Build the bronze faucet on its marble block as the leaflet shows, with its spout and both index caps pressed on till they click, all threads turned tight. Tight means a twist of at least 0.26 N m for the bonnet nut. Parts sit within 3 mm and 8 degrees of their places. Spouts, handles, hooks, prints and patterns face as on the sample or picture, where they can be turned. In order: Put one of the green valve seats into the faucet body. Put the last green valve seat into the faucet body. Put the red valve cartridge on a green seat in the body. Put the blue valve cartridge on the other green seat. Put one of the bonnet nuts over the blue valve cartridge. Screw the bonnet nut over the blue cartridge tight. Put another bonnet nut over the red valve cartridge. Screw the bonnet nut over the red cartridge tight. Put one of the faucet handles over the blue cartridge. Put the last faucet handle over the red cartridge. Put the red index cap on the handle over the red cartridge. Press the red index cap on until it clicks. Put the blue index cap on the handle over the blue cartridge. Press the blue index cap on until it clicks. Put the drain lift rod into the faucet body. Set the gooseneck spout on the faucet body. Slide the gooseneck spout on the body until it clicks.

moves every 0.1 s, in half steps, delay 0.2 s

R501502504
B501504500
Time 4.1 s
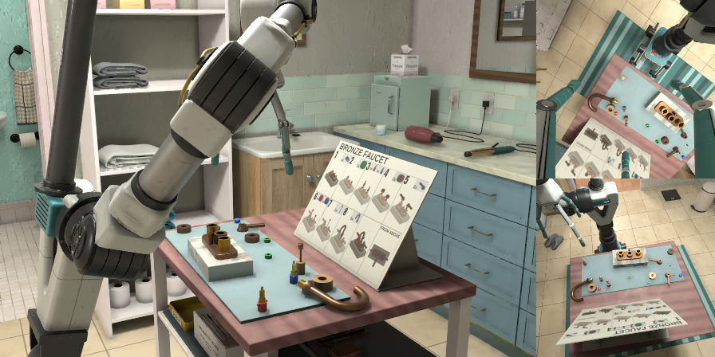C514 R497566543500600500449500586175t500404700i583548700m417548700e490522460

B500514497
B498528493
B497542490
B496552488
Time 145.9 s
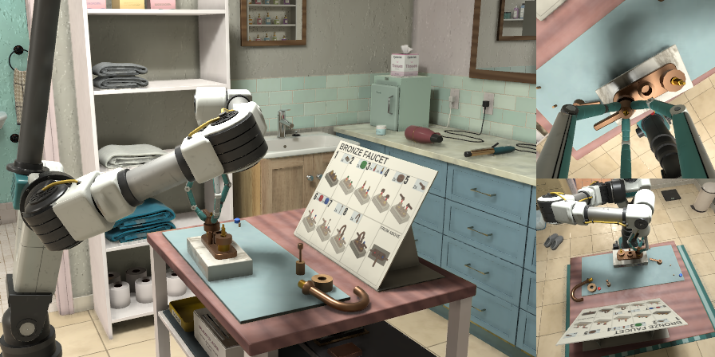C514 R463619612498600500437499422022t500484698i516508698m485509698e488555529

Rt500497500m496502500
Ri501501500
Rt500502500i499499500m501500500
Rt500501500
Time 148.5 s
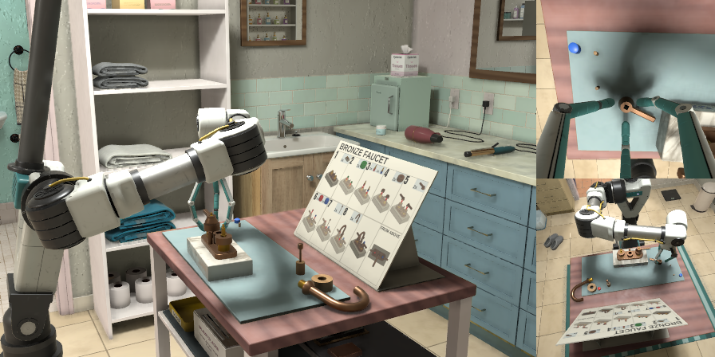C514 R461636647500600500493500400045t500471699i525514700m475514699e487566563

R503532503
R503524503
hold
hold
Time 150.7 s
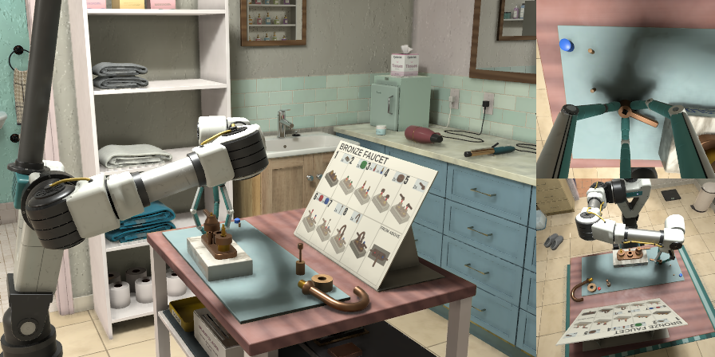C514 R461641646500600500493500400021t500483698i515507699m485508699e488568563

R500402500502490499500e482436489
R504382489500486500500e484434475
R508378469498482501500e486434462
R515390440498480501500
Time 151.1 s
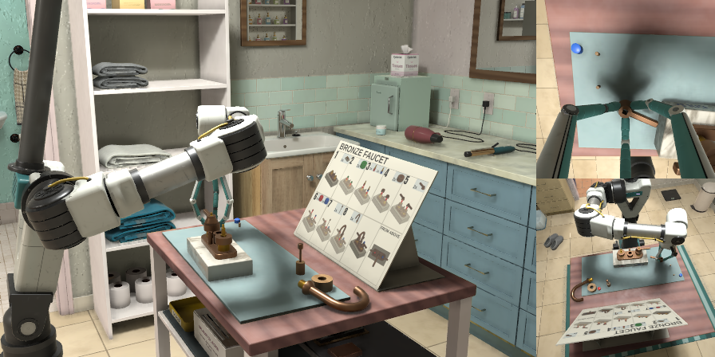C514 R461631646500600500495500400021t500484698i515508699m485508699e487563562

R520410412500480500500
R525436390500480500500
R527458377500480500500
R529474370497480500500
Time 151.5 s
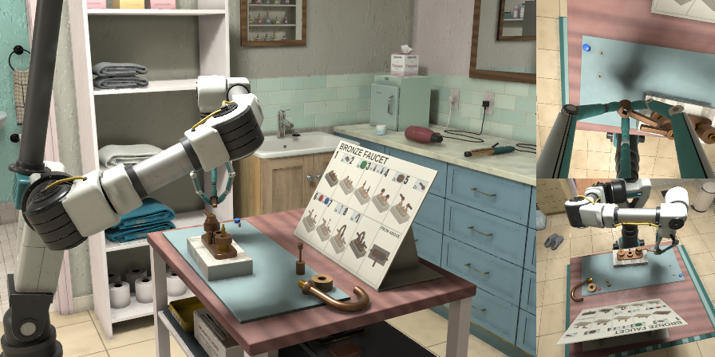C514 R463612638500600500506500400021t500484698i515508699m485508699e486555553

R529482368497480500500e503502367
R529486368497480500500e497508364
R528490369498480501500e489510360
R526502376498482501500
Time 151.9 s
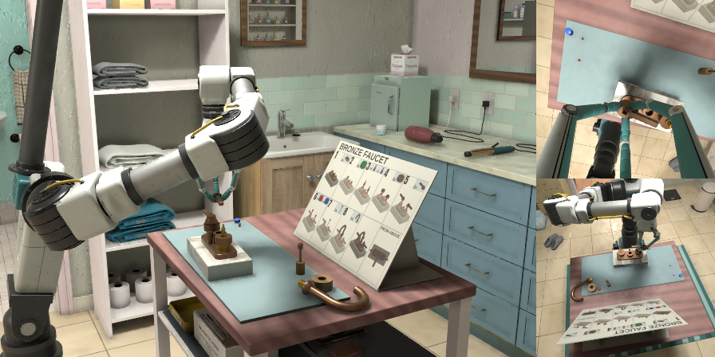C514 R467606619500600501516501401021t500484698i515508699m485508699e488555532

R522514390498486501500
R516530426497490500500
R511538464
R505530490
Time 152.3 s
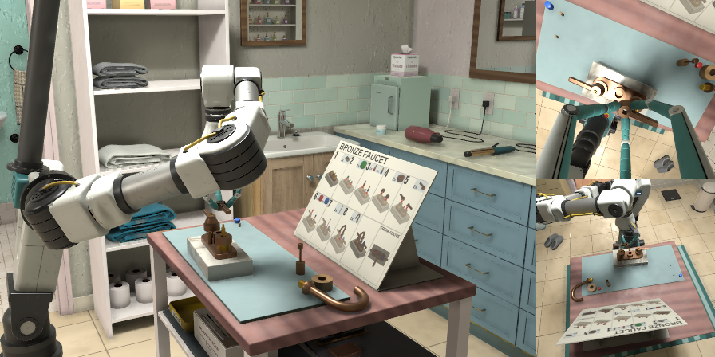C514 R471605594500600501528501404021t500484698i515508699m485508699e487560511

R501518502
hold
hold
hold
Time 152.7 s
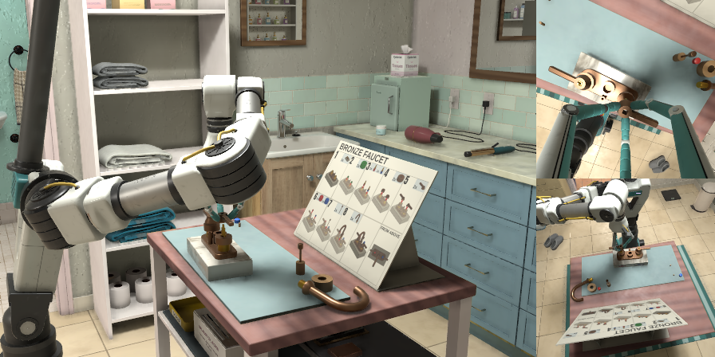C514 R472610588500600500530500405021t500484698i515508699m485508699e486563506

R503504503498502501500
R503508503497504500500
R503512503497504500500
R503516503497504500500
R503516503
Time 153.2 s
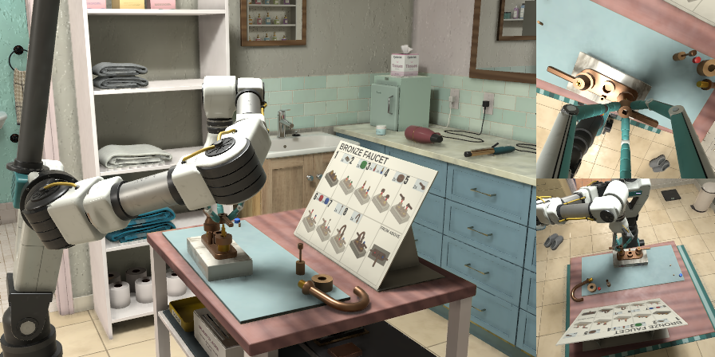C514 R472610588500600499529499404021t500484698i515508699m485508699e487563506

R501516504
R501512504
hold
hold
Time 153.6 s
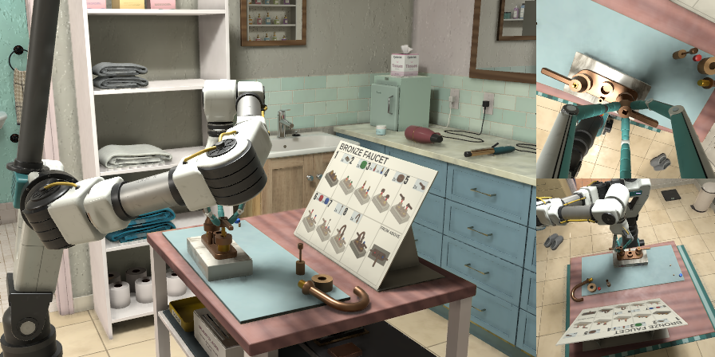C514 R472613588500600498528498404021t500484698i515508699m485508699e487564507

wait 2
R503504503
R503506503500498500500
R503510503
R503514503
R503518503
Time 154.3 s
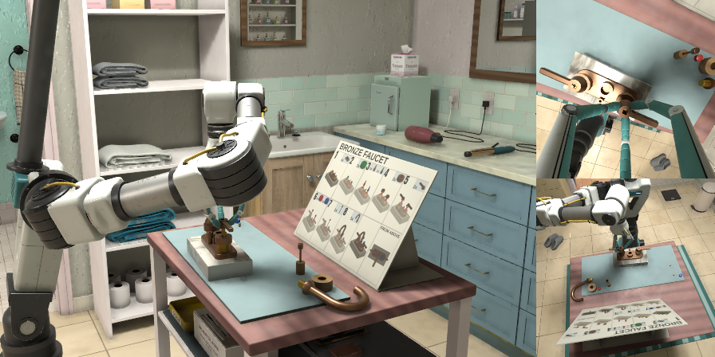C514 R472613588500600498528498404021t500484698i515508699m485508699e487564507

R503522503
R503524503
R503524503
R503524503
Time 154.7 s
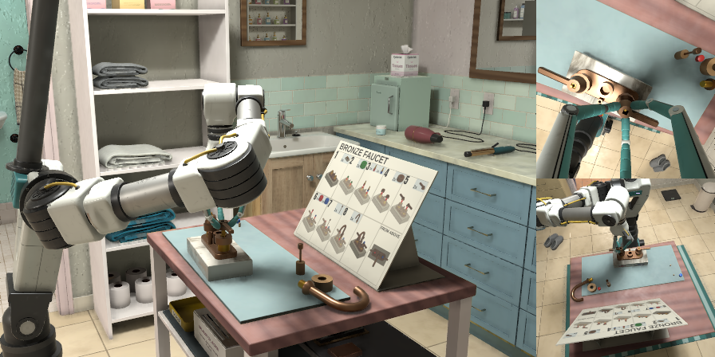C514 R472615588500600498528498404021t500484698i515508699m485509699e487565506

R503524503
R503524503
R501524502
R501526502
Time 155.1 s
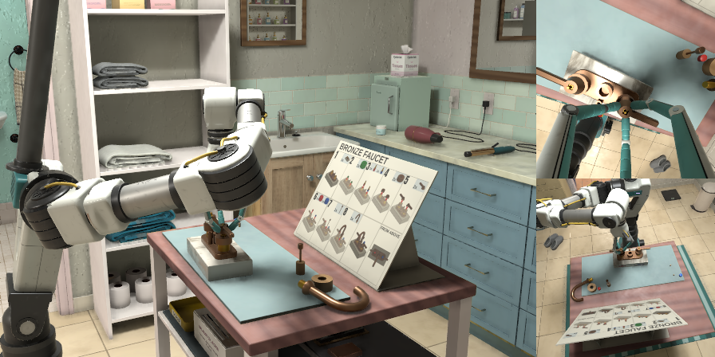C514 R472617588501600499528498404021t500484698i515508699m486509699e487566506

R501526502
R503526503
R503528503
R503528503
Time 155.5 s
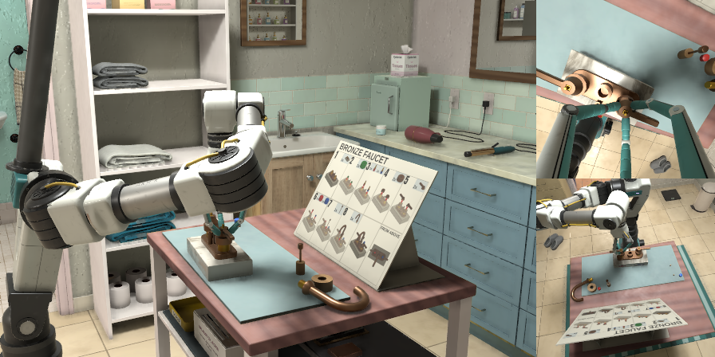C514 R472618588501600499528499404021t500484698i515508698m486509698e488567506

hold
hold
R503522503t500509498i485492496m514491496
R503516503t500501500i493497499m505496499
R503510503t500493502i503502501m496501501e493492482
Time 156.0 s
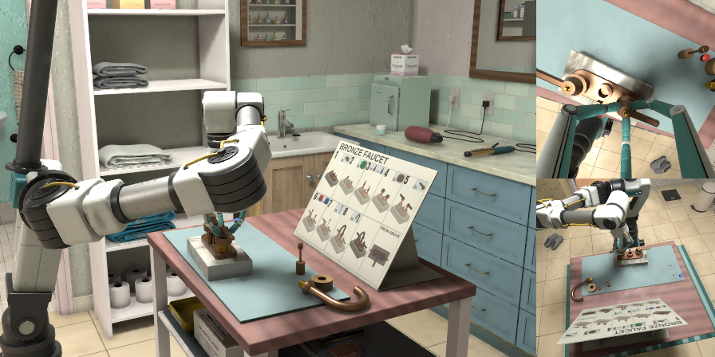C514 R472619588501600499528499404021t500484697i515508698m486509698e488567506

R503504503t500490502i507504502m492503502e491488484
Rt500489502i508505502m491504502e491488484
Rt500488502i506505501m491505502
Rt500496501i502502500m498502500
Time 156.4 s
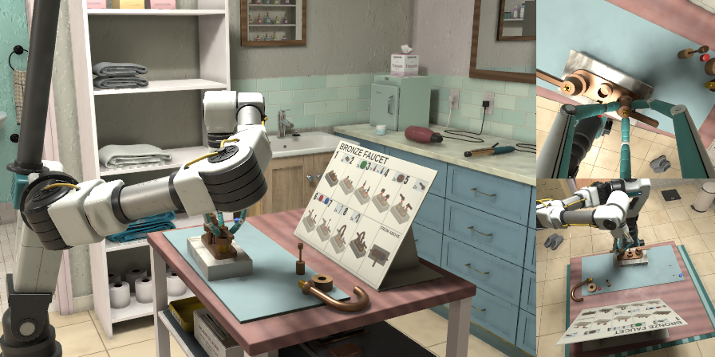C514 R473619588500600498528498404030t500479699i519510699m482510699e488567506

R500500503t500501500i500500499
Ri499499500m502499500
Rm501499500
hold
R503500503t500503500i498499500m503498500
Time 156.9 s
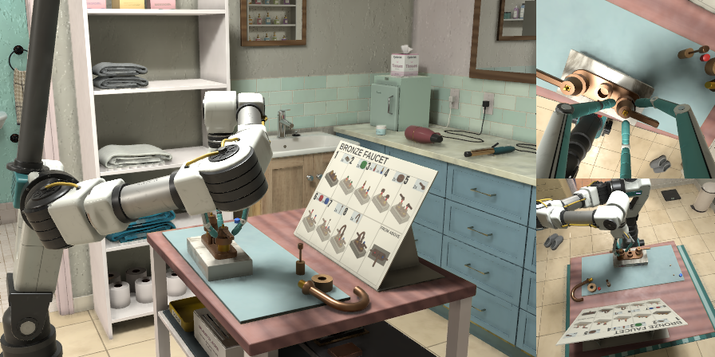C514 R472619588500600498528498404040t500473700i523513699m477513700e487566506

R503488503t500502499i497499499m503498499
R507474502t500506499i492495498m508495498
R521456498500502500500t500504500i497498500m502499500
R545448491t500503499i497498499m504498499
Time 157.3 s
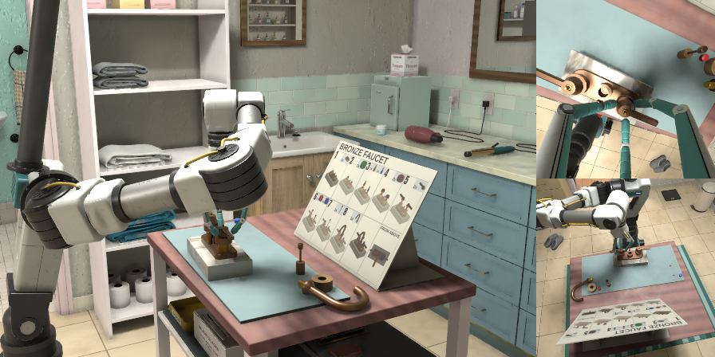C514 R473617588500600498528498404034t500476699i520512699m481511699e487566506

R575464481500504500500t500500501i502501501m498501501e479480457
R600490473500504500500e476484447
R618510469500504500500e480498446
R623516469500504500500e487510454
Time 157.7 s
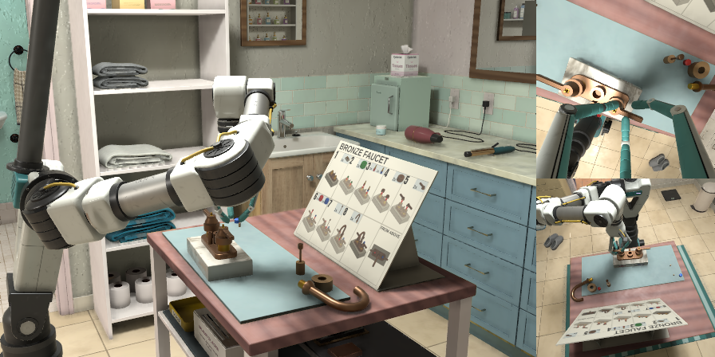C514 R481610586500600498527498404027t500480699i517510699m483509699e486564504

R625520468500504500500e490514461
R622526468502506499500
R620532469
R615542468502506499500
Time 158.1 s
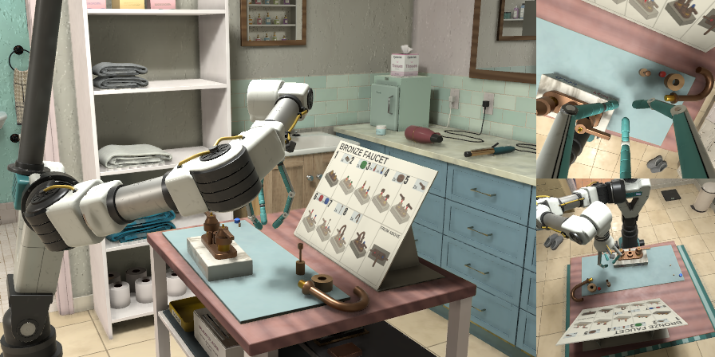C514 R498612580499600499525499403028t500479700i518510699m482510699e485565500

R606562473
R593578476500504500500
R570592483499504498500
R546594490
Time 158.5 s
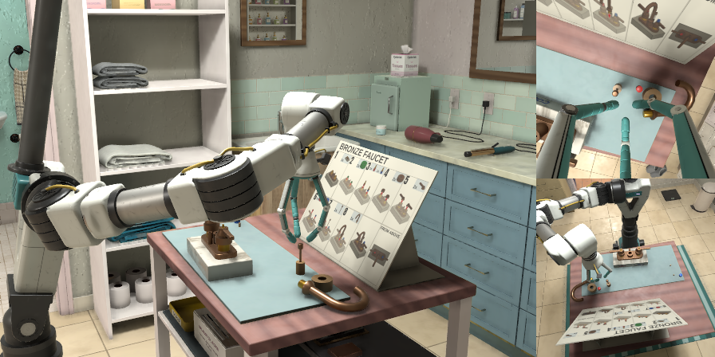C514 R519620574499600500522500402028t500479700i518510699m482510699e485569498

R523582496500502497500
R510562499
R503536503
hold
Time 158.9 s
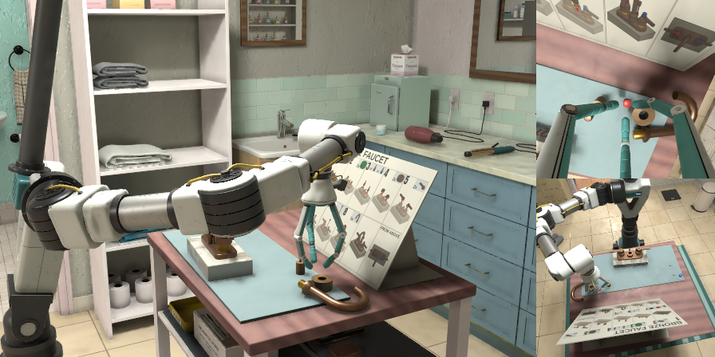C514 R527634572500600500520500402028t500479700i518510699m482510699e487576498

hold
hold
hold
R501512502
R501522502
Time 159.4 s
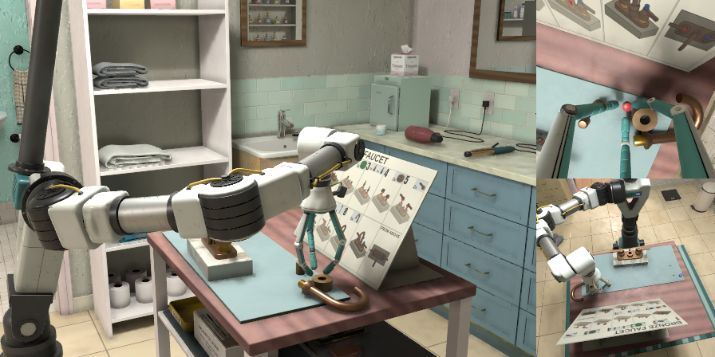C514 R527637572500600500520500402028t500479700i518510699m482510699e487577497

R501528502
R503526503e489502475
R503518503e490496479
hold
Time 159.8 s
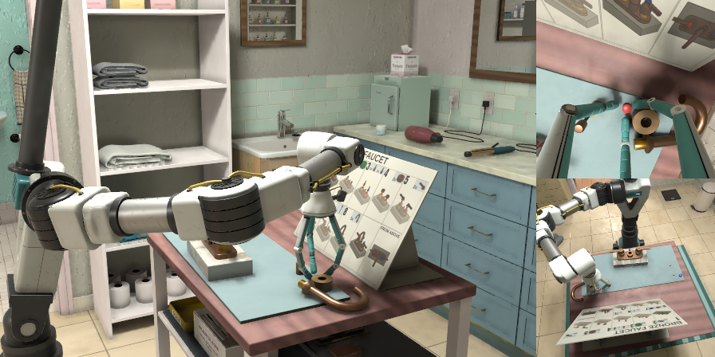C514 R527640572500600500520500402028t500479700i518510699m482510699e487578496

hold
R503504503
hold
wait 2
Rt500504500i498499500m502499500
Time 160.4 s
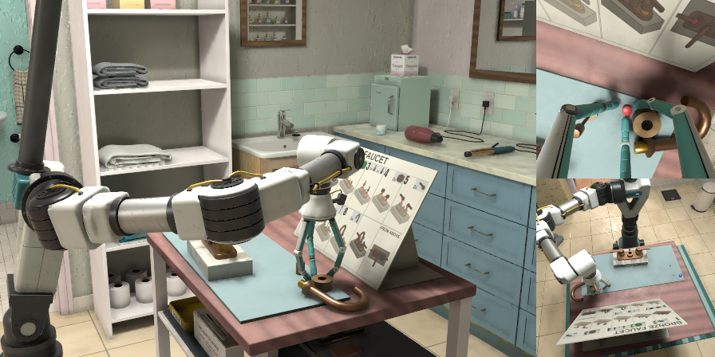C514 R527642572500600500520500402028t500479700i518510699m482510699e487578496

Rt500506500i496498500m504498500
Rt500506500m504498500
Rt500504500i496498500m504498500
Ri499499500m501499500
Rt500506498i493496498m507496498
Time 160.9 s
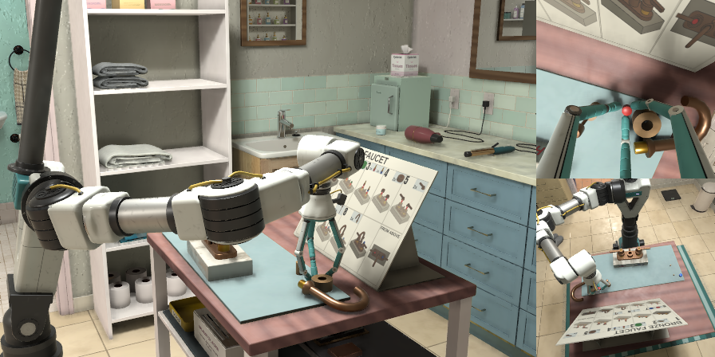C514 R527642572500600500520500402019t500486700i514508699m486508699e487578496

Rt500510497i488493496m512494496
Rt500511496i486492495m514492495
Ri488493495m513493495
Rt500507497i490494496m510494496
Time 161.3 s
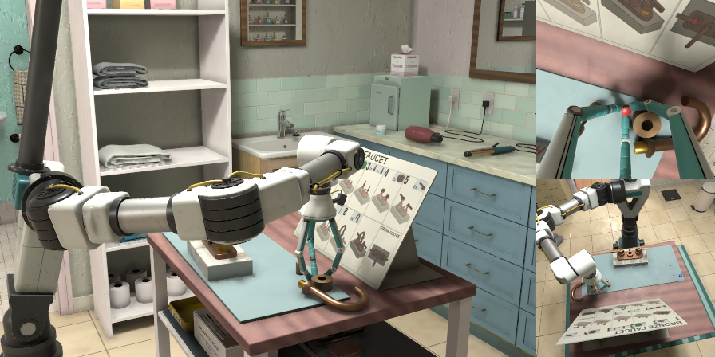C514 R527642572500600500520500402013t500489699i512507699m488507699e487578496

Rt500505498i492495496m509495496
Ri492496497m509495497
Rt500507498i490495496m511494496
R503494503t500509497i488494496m513493495
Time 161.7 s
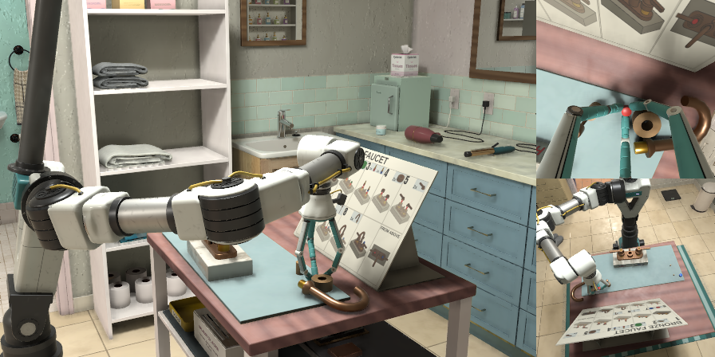C514 R527642572500600500520500402013t500489699i512507699m488507699e487578496

R503480503
R498456504m514493495
R490430506
R472412510
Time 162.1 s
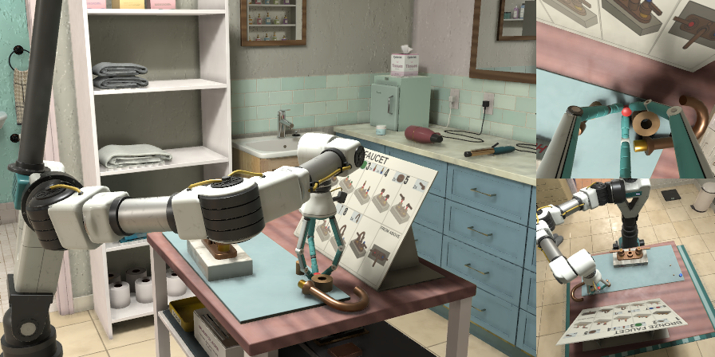C514 R527640572500600500520500402013t500489698i512507699m488507699e487578496

R452404517
R431410524
R414422528e483456486
R401436532
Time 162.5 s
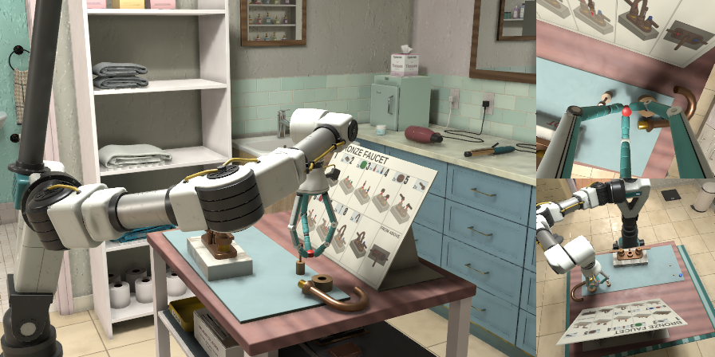C514 R522625573501600500520500402013t500490698i512507699m488507699e486573497

R392448534
R386458536
R386464539
R385466537
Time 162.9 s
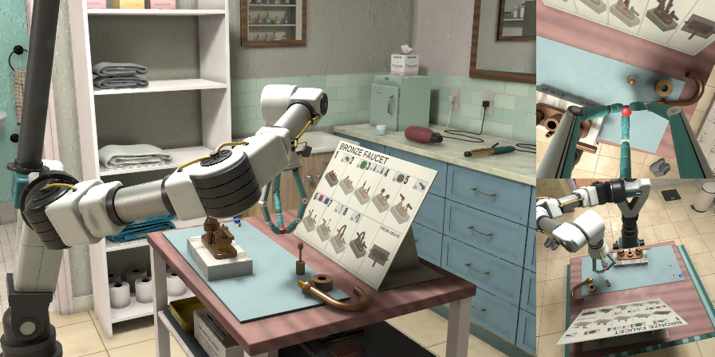C514 R505614578501600500520500402013t500490698i512507699m488507699e485567498

R385466537500500503500e489462509
R391476535e489462509
R399492533
R421510525
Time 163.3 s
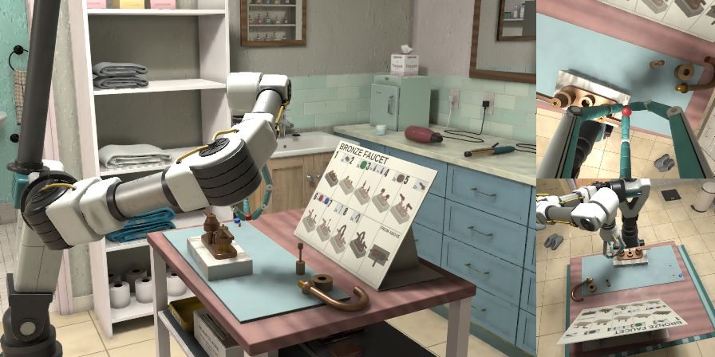C514 R485607585501600500520500402013t500490698i512507699m488507699e485562501

R453526516t500508498i487494495m514493494
R482530510
hold
hold
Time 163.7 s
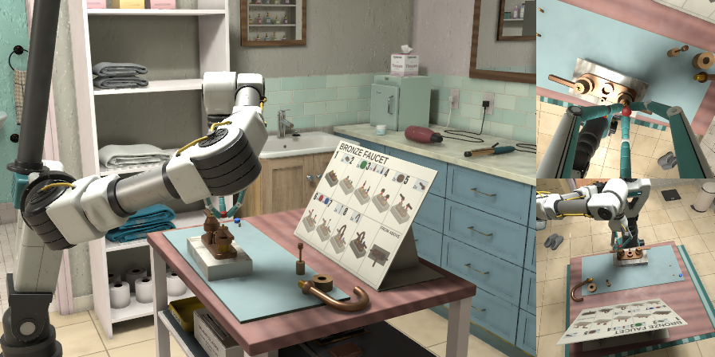C514 R472609588500600500520500402012t500489699i512507699m488507699e485559505

Rt500507497m513494495
Rt500507498i488494496
hold
R503504503
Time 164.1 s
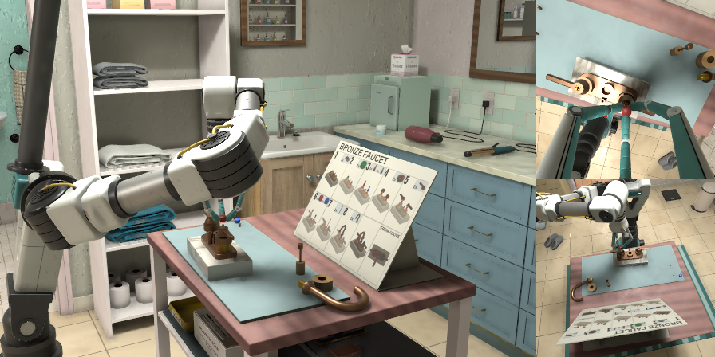C514 R472610588500600500520500402012t500489699i512507699m488507699e485560505

R503506503
R501510504
R502512506t500506498i489495496m512494496
R501512507m511495496
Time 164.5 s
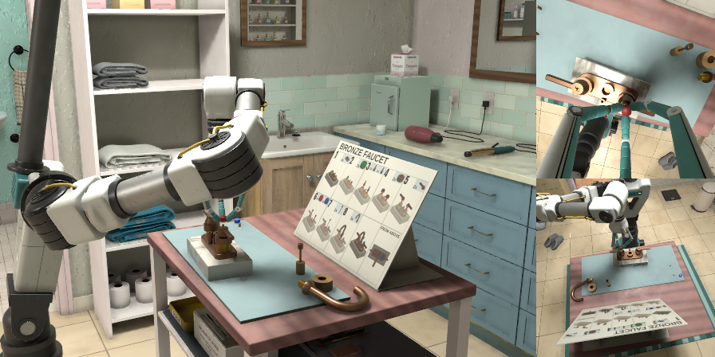C514 R472610588500600500520500402013t500489699i512507699m488507699e485560505

R502512506i490496496
R501512504
R500512503t500505498
R500512503
